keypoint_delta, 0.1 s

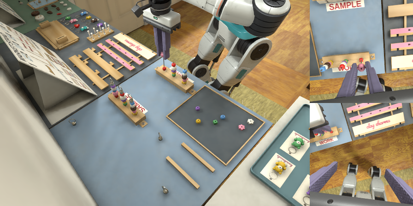R 35 303 824, 0 100 0, -30 0 95, 128. L -7 464 629, 0 100 0, -70 0 72, 22. Base. Camera 565, -6 77 64, 100 8 0

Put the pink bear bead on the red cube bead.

R500500500 L500502500503500496497500504
